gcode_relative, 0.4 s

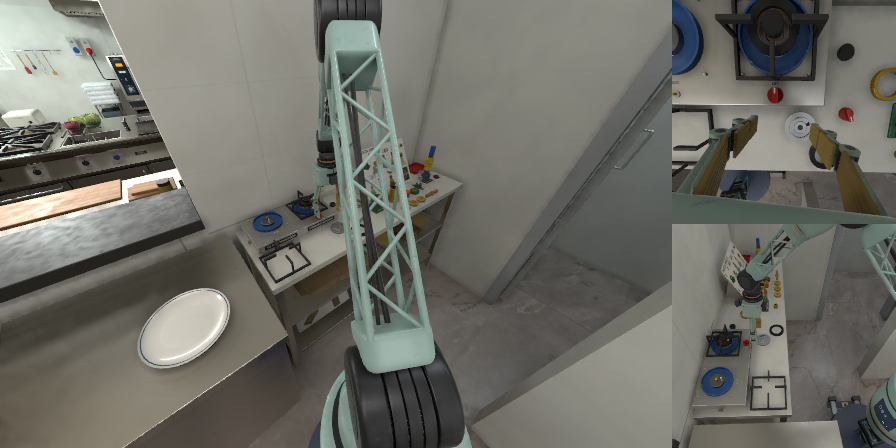R 628 -552 122, 1 1 -100, -37 -93 -1, 102. Base. Camera 33 142 758, 48 -62 -62, -79 -62 0

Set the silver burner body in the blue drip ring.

G91 G1 X-33.5 Y-28.7 Z-50.3 A0.0 B0.2 C-3.0 S102.2
